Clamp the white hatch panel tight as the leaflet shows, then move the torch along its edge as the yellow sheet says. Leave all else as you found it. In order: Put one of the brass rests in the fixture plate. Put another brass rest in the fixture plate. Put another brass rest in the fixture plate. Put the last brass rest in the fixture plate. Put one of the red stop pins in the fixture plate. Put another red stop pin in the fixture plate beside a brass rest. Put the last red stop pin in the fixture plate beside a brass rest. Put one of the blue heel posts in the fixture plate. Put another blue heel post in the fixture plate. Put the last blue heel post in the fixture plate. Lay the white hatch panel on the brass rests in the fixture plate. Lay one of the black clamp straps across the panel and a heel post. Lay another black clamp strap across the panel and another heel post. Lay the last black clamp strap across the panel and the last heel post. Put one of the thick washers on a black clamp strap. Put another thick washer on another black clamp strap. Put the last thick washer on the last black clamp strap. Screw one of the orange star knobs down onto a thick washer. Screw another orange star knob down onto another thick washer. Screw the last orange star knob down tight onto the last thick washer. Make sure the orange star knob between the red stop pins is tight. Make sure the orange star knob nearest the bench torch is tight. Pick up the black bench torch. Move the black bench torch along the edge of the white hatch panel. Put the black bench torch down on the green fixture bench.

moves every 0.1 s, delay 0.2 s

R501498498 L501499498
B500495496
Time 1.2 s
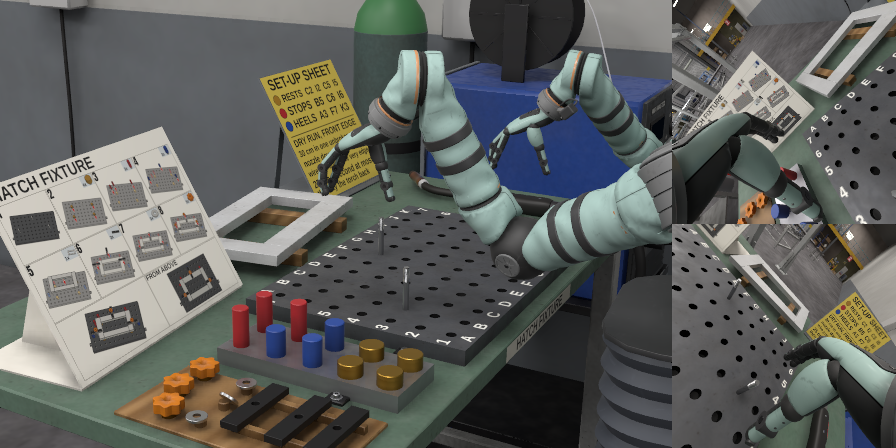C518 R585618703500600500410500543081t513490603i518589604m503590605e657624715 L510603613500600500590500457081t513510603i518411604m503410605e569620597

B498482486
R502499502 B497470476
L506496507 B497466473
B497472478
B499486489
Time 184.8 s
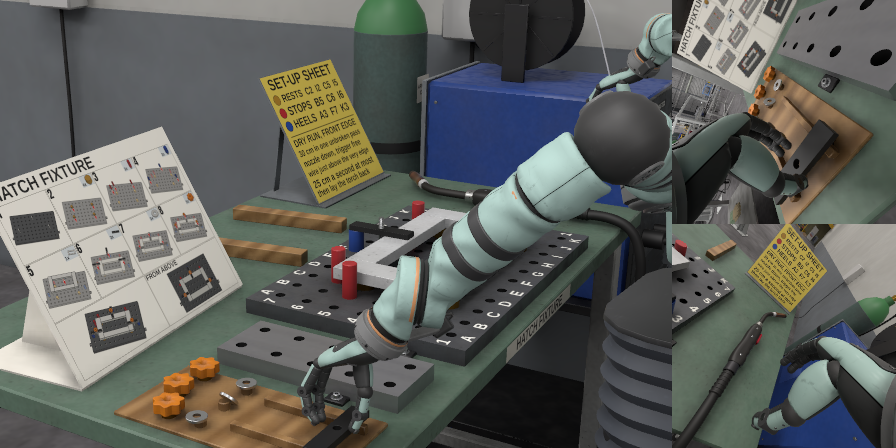C518 R637607747500600500426500567064t513501604i518578605m503577605e717538701 L502650527490598481586499449036t513485605i518437606m503437606e571556497

hold
hold
Lt500494500i500506500m500506500
Lm500511500
Li500507500m500506500
Li500507500m500506500
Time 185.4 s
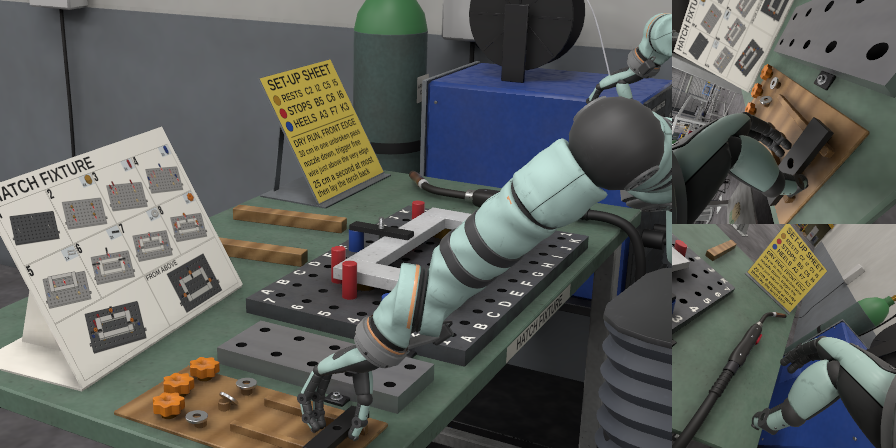C518 R637607747500600500426500567064t513501604i518578605m503577605e717538701 L502652527490598481586499449034t513484605i518437606m503437606e570557497

Lt500493499i500505499m500501499
Lt501484496i500509497m500504498
Lt502475491i499514494m500507496
hold
Lt502475491i499516494m500510496
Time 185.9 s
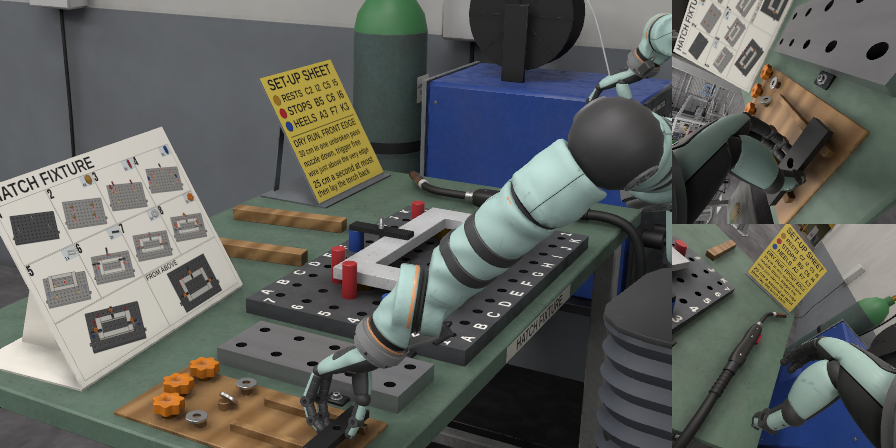C518 R637607747500600500426500567064t513501604i518578605m503577605e717538701 L502652527490598481586499449022t513479605i518445606m503444606e570557497

Lt502477492
hold
Lm501509497
hold
hold
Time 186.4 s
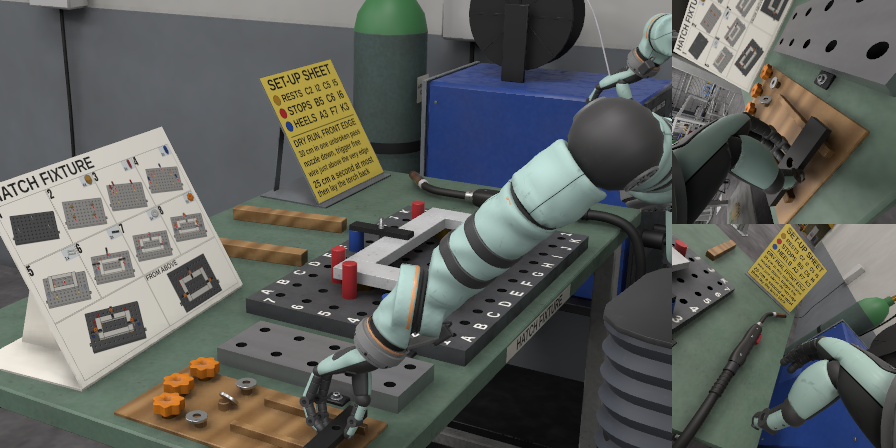C518 R637607747500600500426500567064t513501604i518578605m503577605e717538701 L502652527490598481586499449020t513478604i517445605m503445605e570557497

hold
hold
L501495500
L501489499
L501478500
L501467502
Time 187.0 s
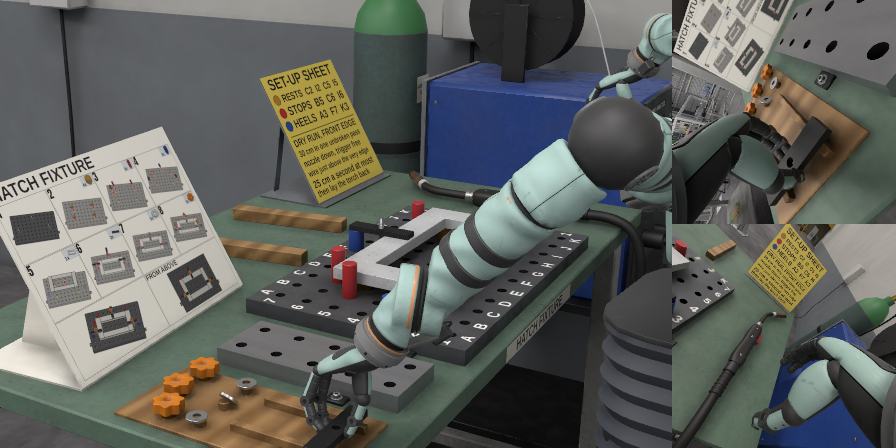C518 R637607747500600500426500567064t513501604i518578605m503577605e717538701 L502652527490598481586499449020t513478604i517445605m503445605e571556497

L502458509
L501453520e515485501
L501458531
L501469541501500500500
L500480548
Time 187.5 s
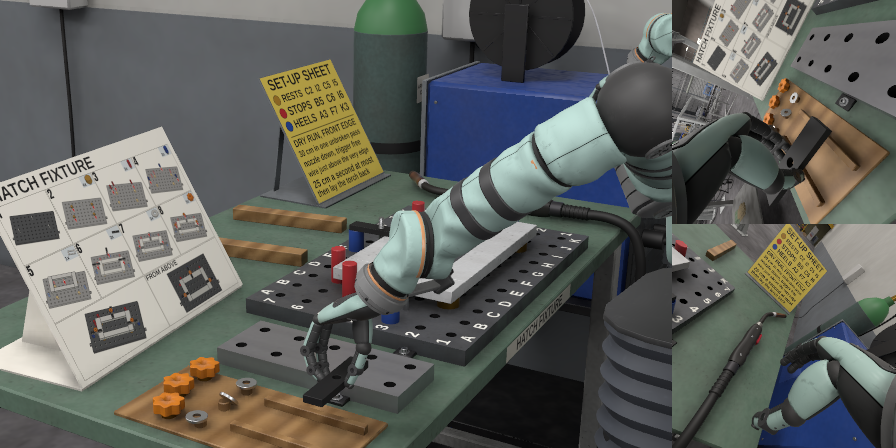C518 R637607747500600500426500567064t513501604i518578605m503577605e717538701 L502634531490598481586499449020t513478604i517445605m504445605e578548497

L500489552
L502495553
L505497553
L509498553
L513498552
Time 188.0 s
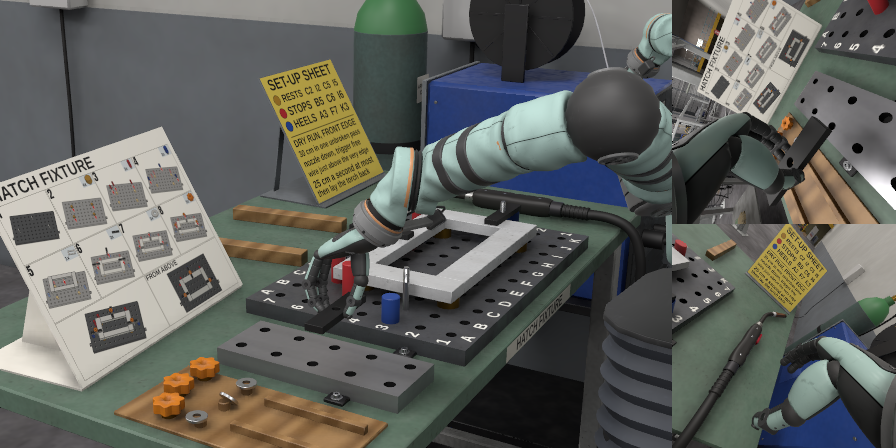C518 R637607747500600500426500567064t513501604i518578605m503577605e717538701 L502625554490598481586499449020t513478604i517445605m504445605e568551500

L516498551
L520498550501501501500
L523498548
L527498547e468516537
L529499545e470513542
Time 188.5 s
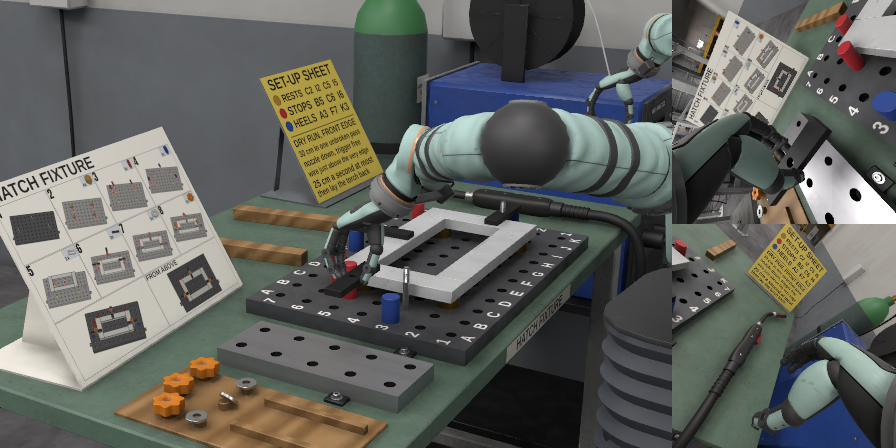C518 R637607747500600500426500567064t513501604i518578605m503577605e717538700 L509625586490598482586500449020t513478604i517445605m504445605e549561512

L530500544e473511546
L529503542t501476492i500516495e476512549
L526507537e481514547
L520510527
L511512513
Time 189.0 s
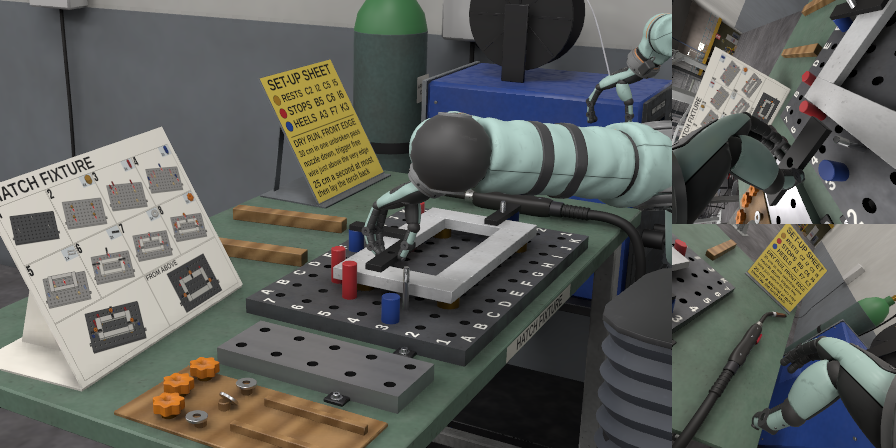C518 R637607748500600500426500567064t513501604i518578605m503577605e717538700 L524626611489598482586500449020t513478604i517445605m504445605e533569535

L504509503501500500500
hold
hold
hold
hold
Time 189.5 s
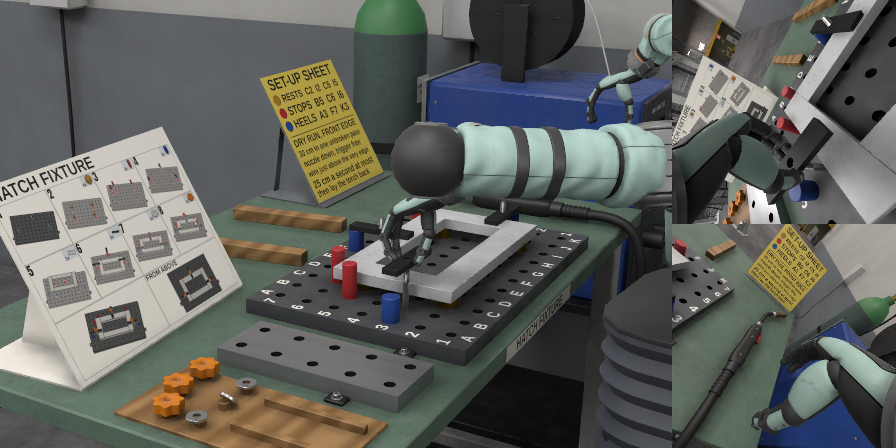C518 R637607748500600500426500567064t513501604i518578605m503577605e717538700 L529631619489598482586500449020t512478605i517445605m504445605e530574545

L500499500
hold
L500501499
L501503499
L501505499
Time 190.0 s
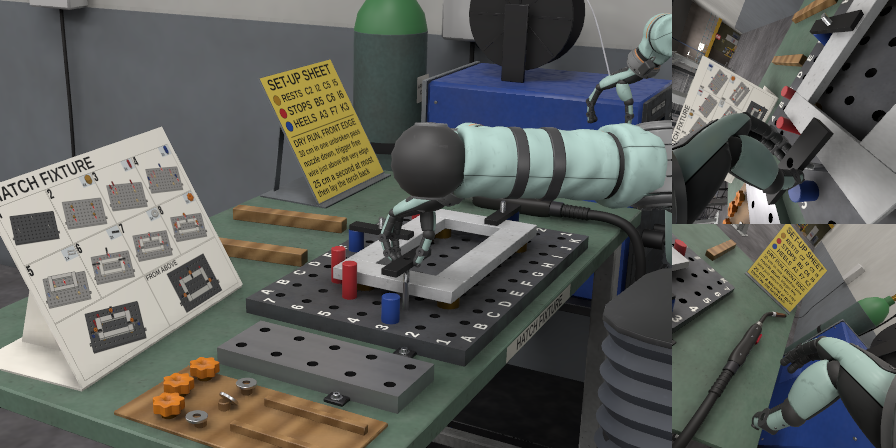C518 R637607748500600500426500567064t513501604i518578605m503577605e717538700 L529632619489598482586500449020t512478605i517445605m504445605e530574545

L501507499
L501510499
L500511499
L500509499
L501507499
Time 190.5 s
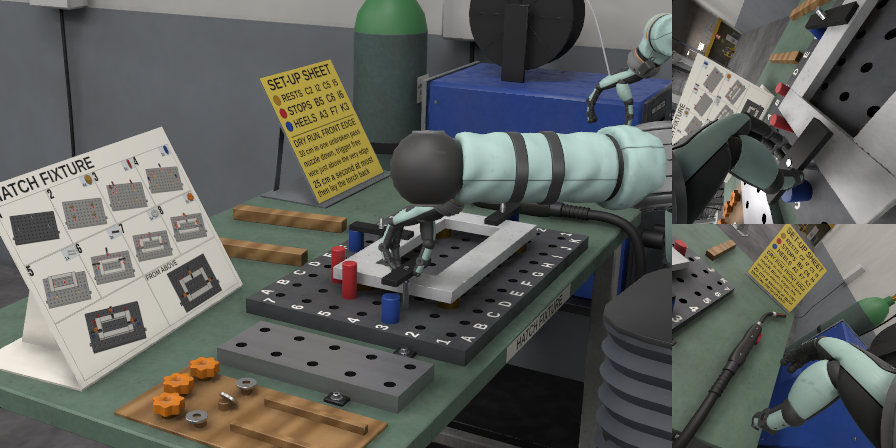C518 R637607748500600500426500567064t513501604i518578605m503577605e717538700 L529636619489598482586500449020t512478605i517445605m504445605e529577546

L501503499
hold
Lt503475491
hold
L501499499t502481494i500512496m500507497
Lt500493498i500504499m500502499
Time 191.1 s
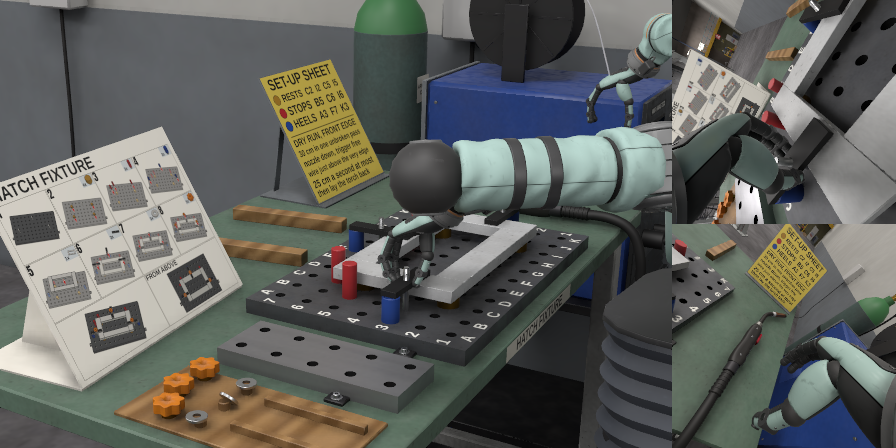C518 R637607748500600500426500567064t513501604i518578605m503577605e717538700 L529640619489598482586500449020t512478605i517445605m504445605e529579546

Lt500501500i500499500m500499500
Lt500501500m500499500
Lt500502500i500498500m500498500
Lt500502500i500498500m500498500
Lt500505500i500494500m500495500
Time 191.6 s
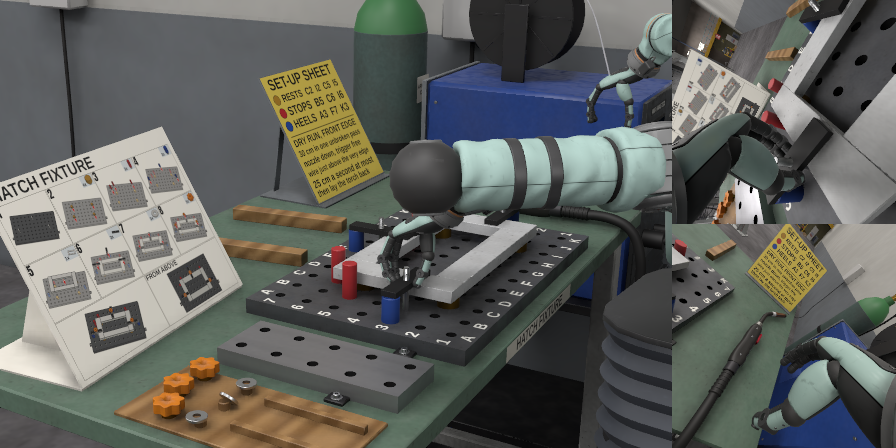C518 R637607748500600500426500567064t513501604i518578605m503577605e717538700 L529640619489598482586500449025t512480605i518443606m503443606e529579546

Lt500507500i500492500m500493500
hold
Lt501503500
Li500499500
hold
hold
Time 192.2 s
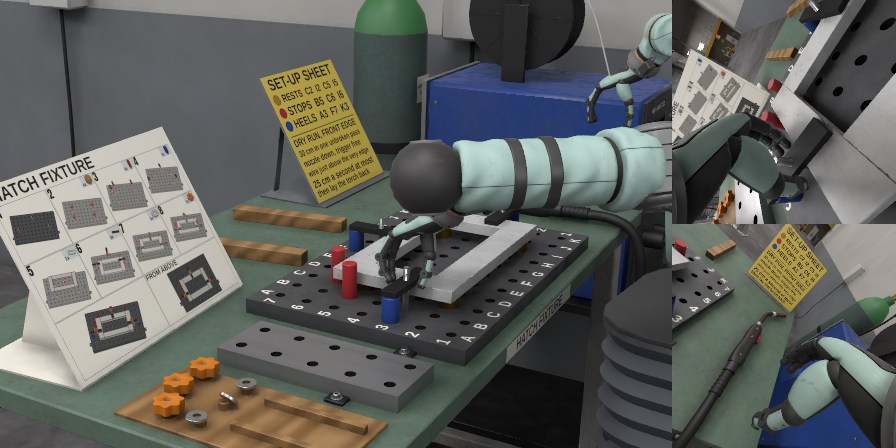C518 R637607748500600500426500567064t513501604i518578605m503577605e717538700 L529640619489598482586500449039t513487605i518435606m503435606e529579546

hold
L501497499
L501492499
L500486499
L500477499
L500470499
L500474499
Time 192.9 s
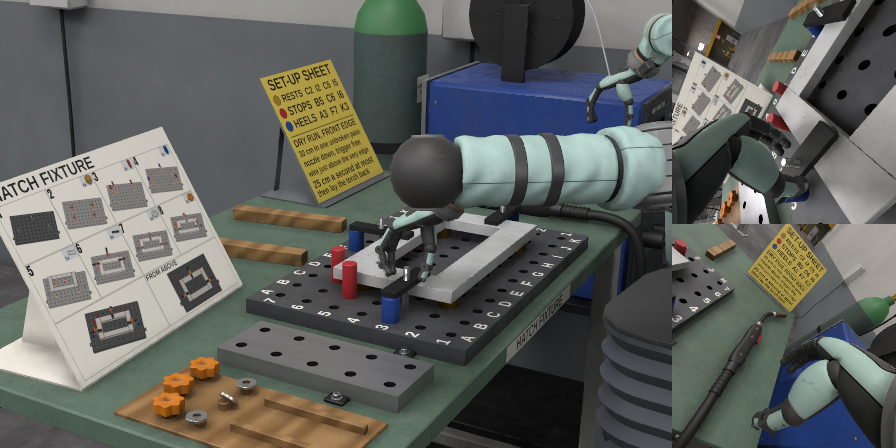C518 R637607748500600500426500567064t513501604i518578605m503577605e717538700 L529636619489598482586500449039t513487605i518435606m503435606e529577546

L501482499
L501490499
hold
hold
hold
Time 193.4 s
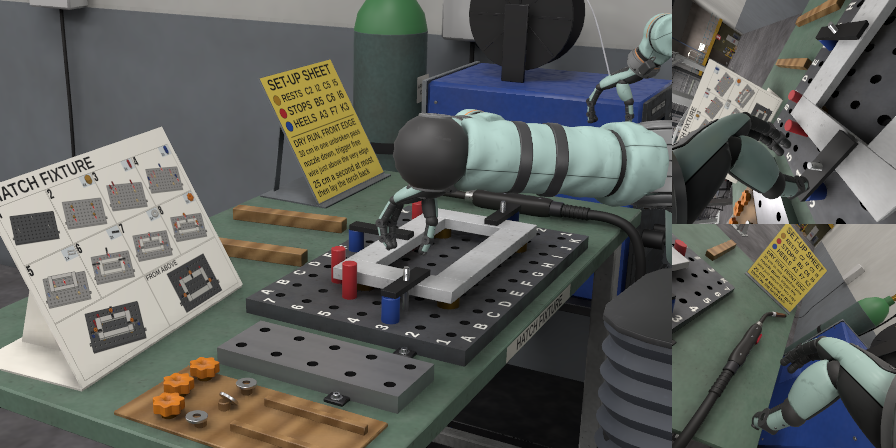C518 R637607748500600500426500567064t513501604i518578605m503577605e717538700 L529626619489598482586500449039t513487605i518435606m503435606e530571544

hold
hold
L500499499
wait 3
Lt500502500i499497500m500504498
Lt500510501i498489501m500515490
Lt500518500i496481500m501526474
Lt500521498i496481498m501523466
Lt500516498i497487497m502514467
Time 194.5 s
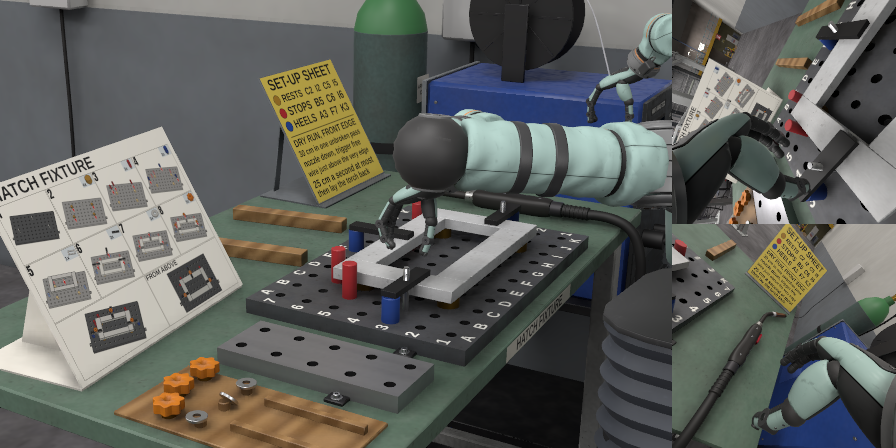C518 R637607748500600500426500567064t513501604i518578605m503577605e717538700 L529627619489598482586500449043t513492605i517428606m503444600e530571544

Lm501505483
Lm501501492
Lm500500497
hold
L498499496500499500500t500490501i499505500
L494498492500498500500t500485501i499511500
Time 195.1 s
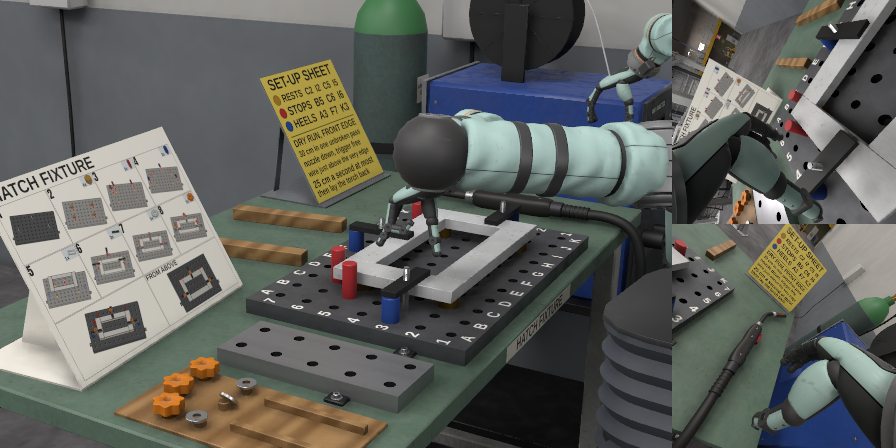C518 R637607748500600500426500567064t513501604i518578605m503577605e717538700 L529627619489598482586500449059t513511603i513415605m505464564e530571544

L486497484501496500500t500485501i500510500
L477497474503494499500t500488500
L470496466504492499500t500489500i500506499
L466495462504491500500t500494500i500509500
L464494461504490500500t500495500i500504500
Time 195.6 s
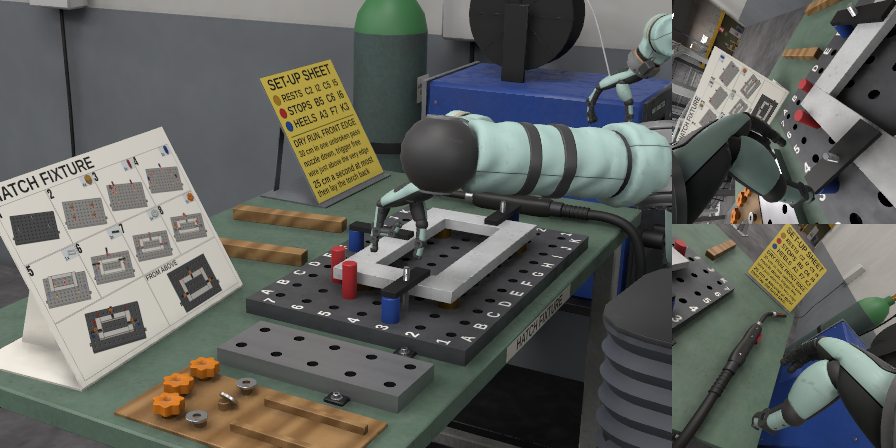C518 R637607748500600500426500567064t513501604i518578605m503577605e717538700 L522626613491598484589500454038t513495604i513426606m505463563e533570536

L464495460503490499500t500497500i500505500
L464495460503491499500t501491499i501508499m500500499
L464495461504491499500t501500500i500502500
L463496460504490499500t501493499i501508499
L463497460504489500500t500503500i500497500
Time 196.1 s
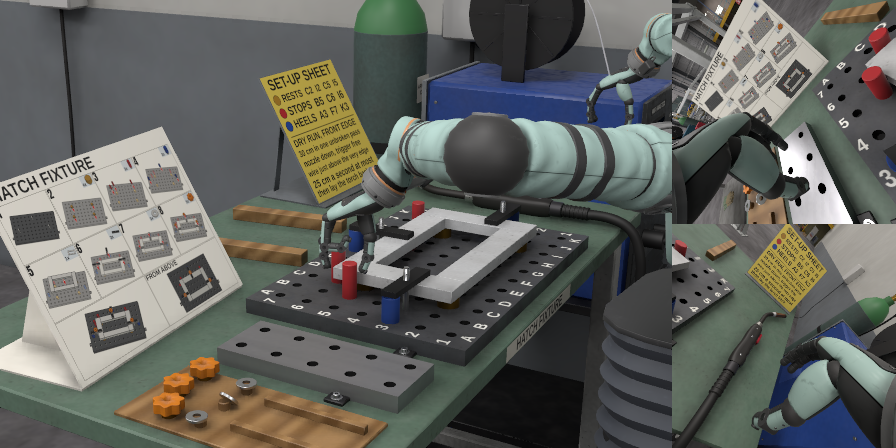C518 R637607748500600500426500567064t513501604i518578605m503577605e717538700 L503624592495599489596501471025t513486604i513435605m505463563e543565518

L465500461505487500500t499502500m500500501
L467504463506485499500
L469512466505488499500
L472523468502494500500
L478531475
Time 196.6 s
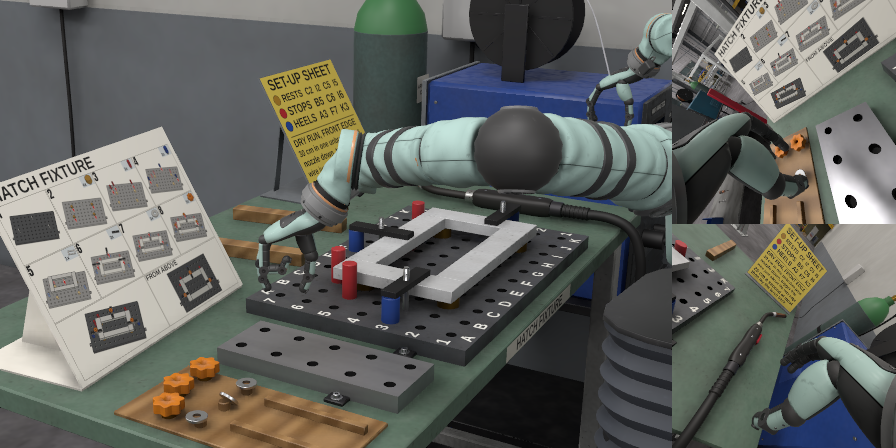C518 R637607747500600500426500567064t513501604i518578605m503577605e717538700 L483625570499600498600500494024t513486604i513435605m505463562e549562511

L485537483
L493534491e491511507
L498523497
L501512500
hold
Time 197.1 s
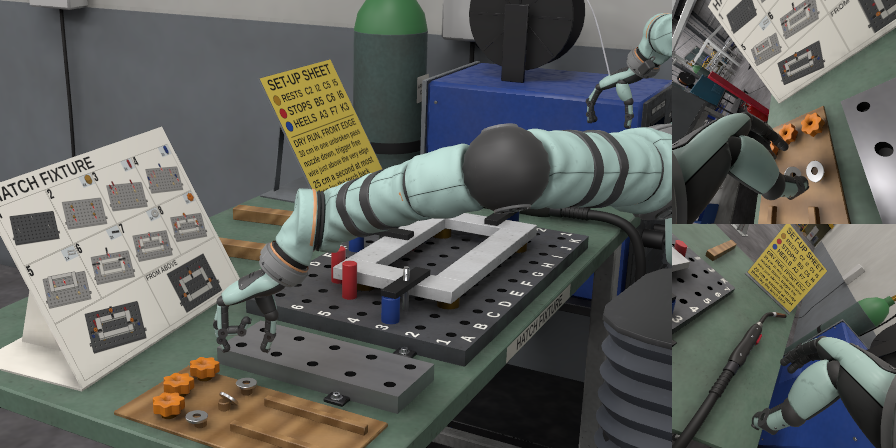C518 R637607747500600500426500567064t513501604i518578605m503577605e717538700 L472642558500600500600500499025t513486604i513435605m505463563e546567513

hold
hold
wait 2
L501499501
hold
L501498501
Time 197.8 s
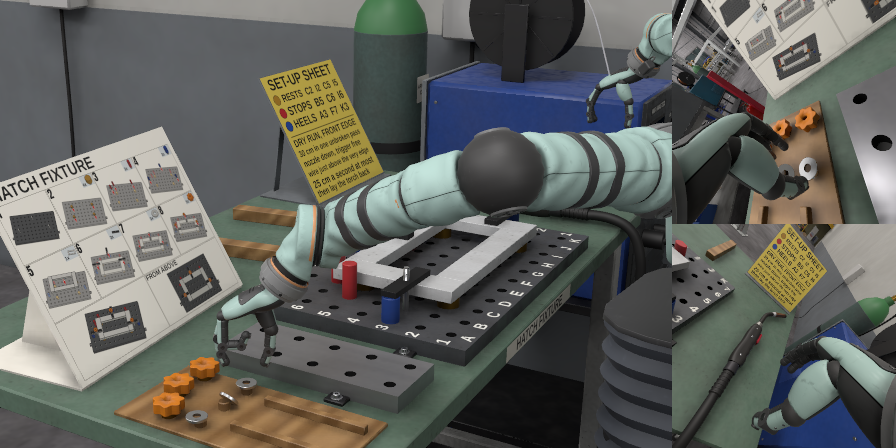C518 R637607747500600500426500567064t513501604i518578605m503577605e717538700 L471645558500600500600500499025t513486604i513435605m505463563e545569513

hold
hold
L501498499
L501500499
L502504499
L502509499
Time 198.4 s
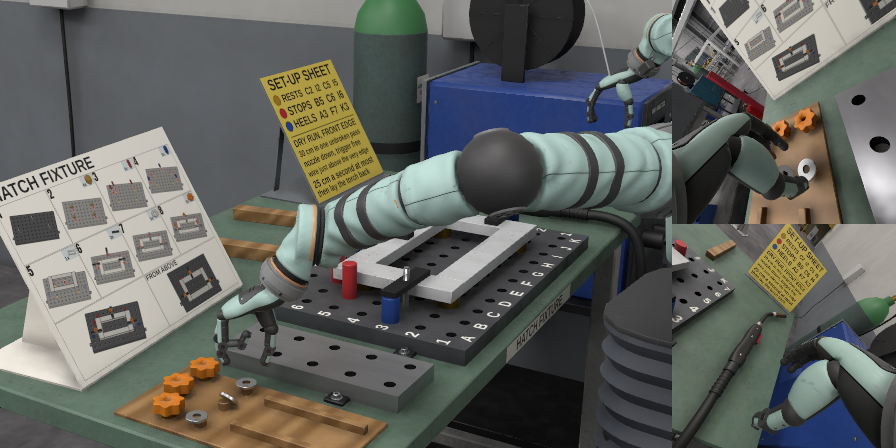C518 R637607747500600500426500567064t513501604i518578605m503577605e717538700 L471645559500600500600500499025t513486604i513435605m505463563e545569514

L501514499
L501514499
L501510500
L501505500
L501501500
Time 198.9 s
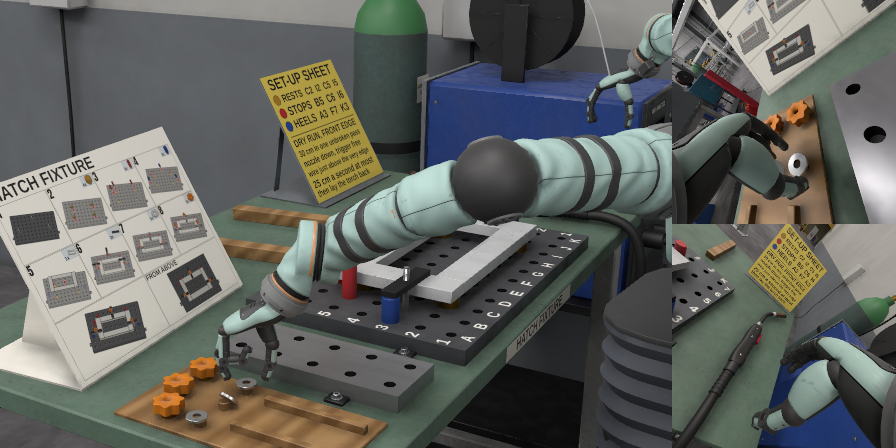C518 R637607747500600500426500567064t513501604i518578605m503577605e717538700 L472651559500600500600500499025t513486604i513435605m505463563e544571515

hold
hold
Lt500494500i499505500
Lt500489500i500511500
Lt500488500i500511500
Lt500498500i500502500m500500499
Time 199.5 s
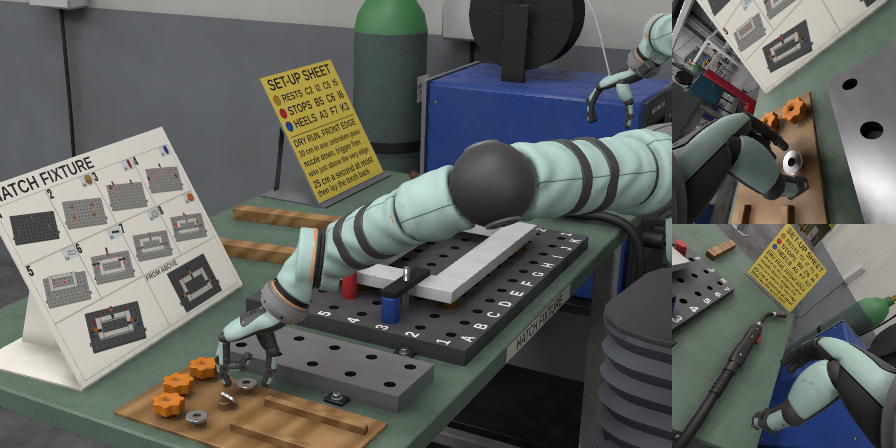C518 R637607747500600500426500567064t513501604i518578605m503577605e717538700 L472653559500600500600500499025t513486604i513435605m505463563e544572515

Lt501495499i501505499m500500498
Lt501491497i501509497m500500497
hold
Lt501490498i501511498m500500497
Li501510498
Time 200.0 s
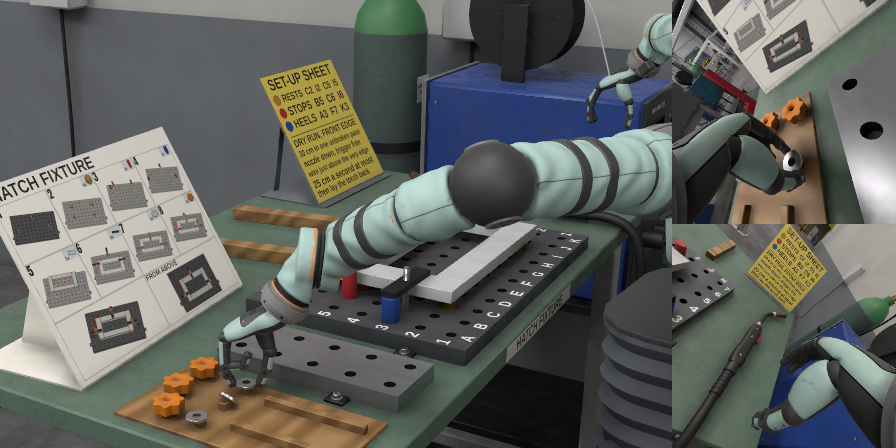C518 R637607747500600500426500567064t513501604i518578605m503577605e717538700 L472653559500600500600500499014t513479604i513442605m505463562e544572515

Lm500500497
hold
hold
Lm500500497
hold
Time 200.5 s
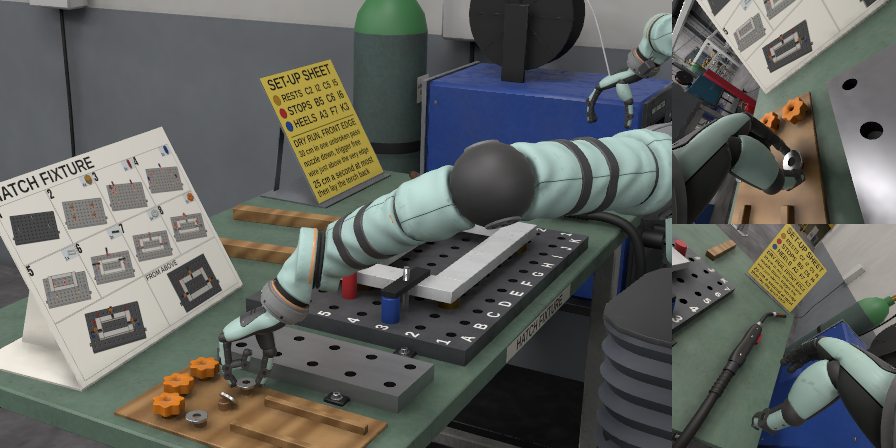C518 R637607747500600500426500567064t513501604i518578605m503577605e717538700 L472653559500600500600500499013t513478604i513443605m505463557e544572515

hold
Lt500490497m500499498
L501496500
L501491500
L501487499
L502484499
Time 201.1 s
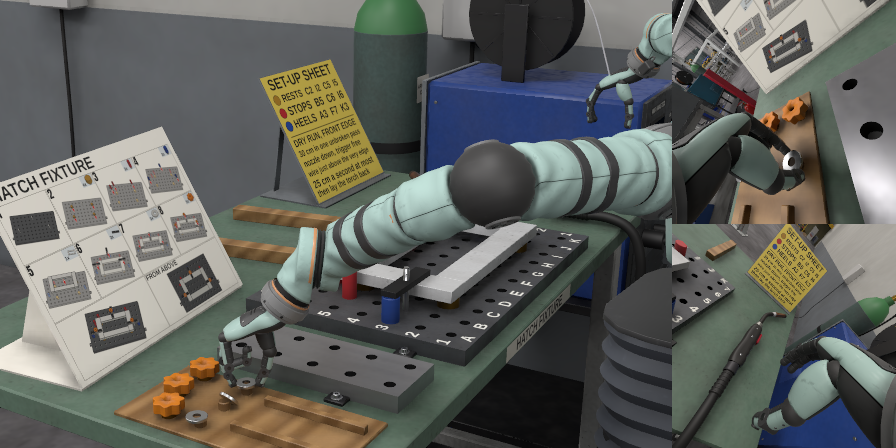C518 R637607747500600500426500567064t513501604i518578605m503577605e717538700 L472652559500600500600500499013t513478604i512443605m505462553e544572515

L501487499
L501493500
hold
hold
L501491500
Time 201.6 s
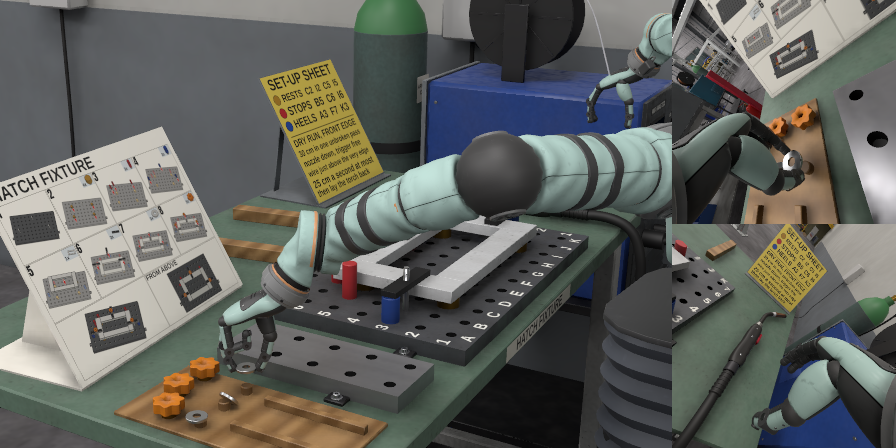C518 R637607747500600500426500567064t513501604i518578605m503577605e717538700 L472647559500600500600500499013t513478604i512443605m505462553e545570514

L502483501
L506472506
L511463513
L518464523
L523470530
